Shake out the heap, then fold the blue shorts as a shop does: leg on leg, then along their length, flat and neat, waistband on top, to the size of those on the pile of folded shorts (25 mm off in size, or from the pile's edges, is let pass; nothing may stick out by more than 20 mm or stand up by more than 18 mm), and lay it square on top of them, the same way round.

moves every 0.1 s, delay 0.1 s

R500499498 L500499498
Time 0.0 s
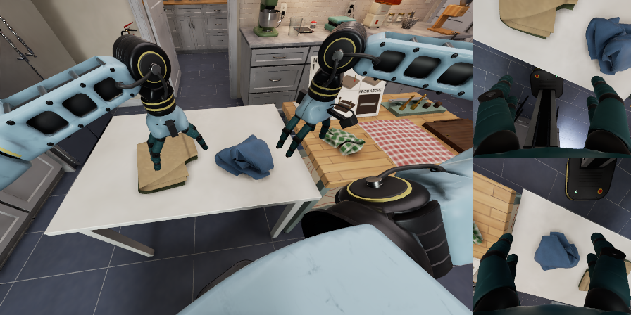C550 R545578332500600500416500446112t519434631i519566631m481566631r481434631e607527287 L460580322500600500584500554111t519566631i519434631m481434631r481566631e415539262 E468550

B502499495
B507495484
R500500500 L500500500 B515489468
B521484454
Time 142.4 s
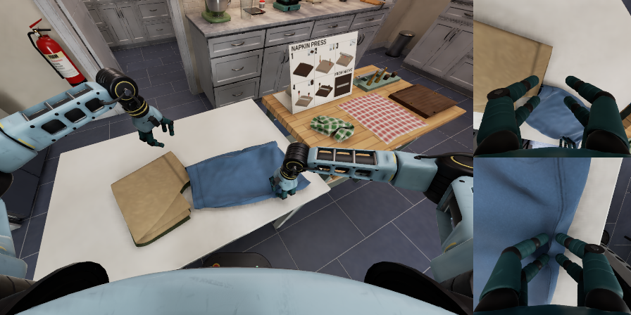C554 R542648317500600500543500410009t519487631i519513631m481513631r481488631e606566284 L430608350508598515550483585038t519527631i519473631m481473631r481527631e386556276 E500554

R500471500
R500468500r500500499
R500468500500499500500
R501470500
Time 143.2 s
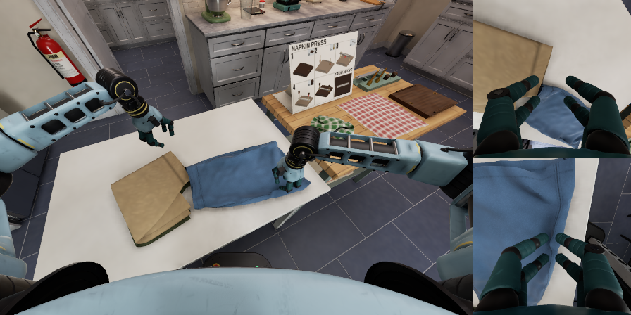C554 R542632317500600500544500410009t519487631i519513631m481513631r481487631e609561282 L430608350508599515550483585038t519527631i519473631m481473631r481527631e386556276 E500554

hold
R499500507t500498500i500502500m500502500r500498500
R497501516t500495500i500505500m500505500r500495500
R494503525t500495500i500505500m500505500
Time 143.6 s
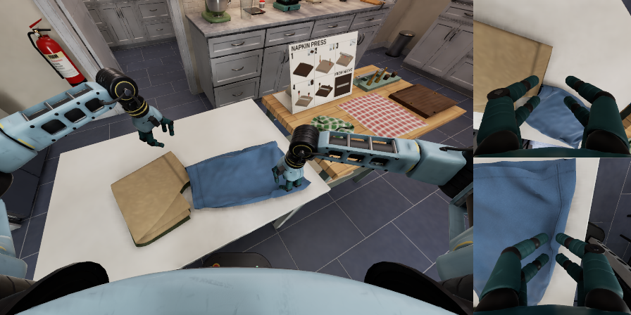C554 R542632319500600500543500410013t519485631i519514631m481515631r481485631e608561284 L430608350508598515550483585038t519527631i519473631m481473631r481527631e386556276 E500554

R493505531t500495500i500506500m500505500r500495500
R493508531t500495500i500505500m500505500r500495500
R493511529501501501500t500495500i500506500m500506500r500494500
R494514525t500494500i500506500m500506500r500494500
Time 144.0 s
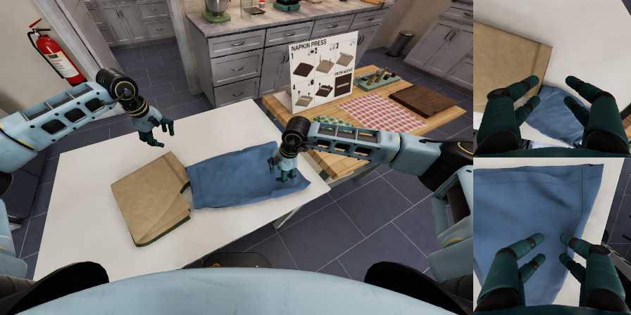C554 R540635330500600499543499410026t519479631i519521631m481521631r481479631e602562289 L430608350508599515550483585038t519527631i519473631m481473631r481527631e386556276 E500554

R495516522t500495500i500505500m500505500r500494500
R497520518
R498523515i500502500m500503500
R498523510t500499500e487507507
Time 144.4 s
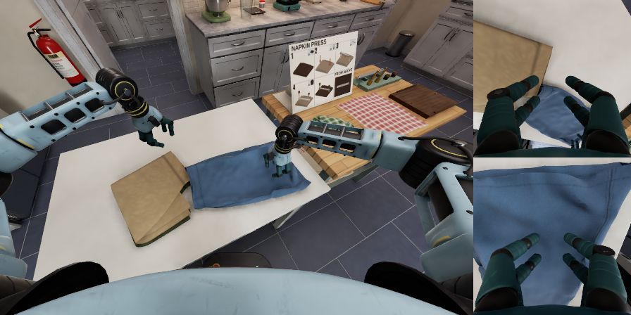C554 R538641337499600499543500410036t519474631i519526631m481526631r481474631e596566292 L430608350508598515550483585038t519527631i519473631m481473631r481527631e386556276 E500554

R499520506i500501500m500501500
R500513503
hold
hold
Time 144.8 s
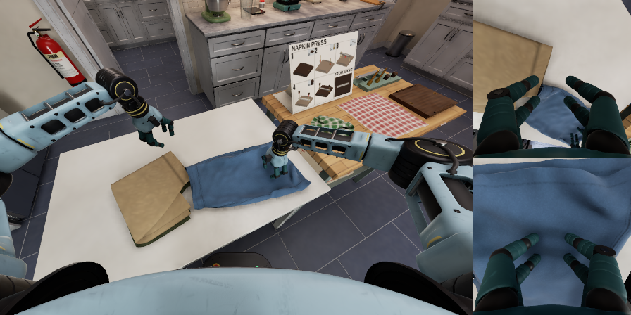C554 R538647339499600500543500410037t519473631i519526631m481527631r481473631e594567293 L430608350508598515550483585038t519527631i519473631m481473631r481527631e386556276 E500554

hold
hold
hold
hold
R501500499
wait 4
R500500499
R500501499
R501501497
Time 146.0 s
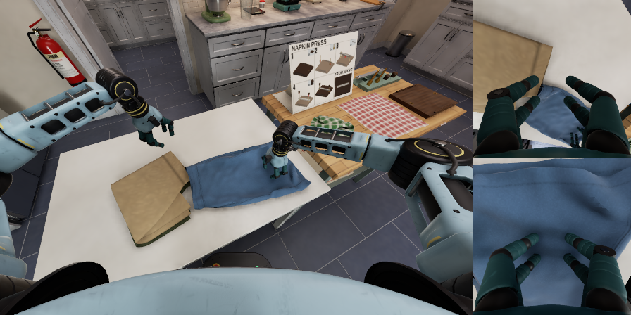C554 R538647339499600500543500410037t519473631i519526631m481527631r481473631e594567293 L430608350508598515550483585038t519527631i519473631m481473631r481527631e386556276 E500554

R502501495
R504501493
R504501492
R504501492
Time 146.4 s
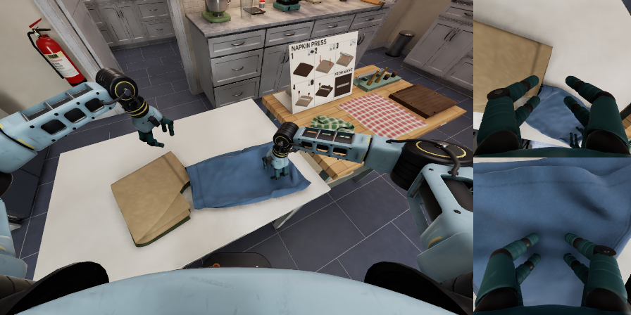C554 R538648337499600500543500410037t519473631i519526631m481527631r481473631e595567292 L430608350508598515550483585038t519527631i519473631m481473631r481527631e386556276 E500554

R504501492
R504501492
R504501491
R503501493
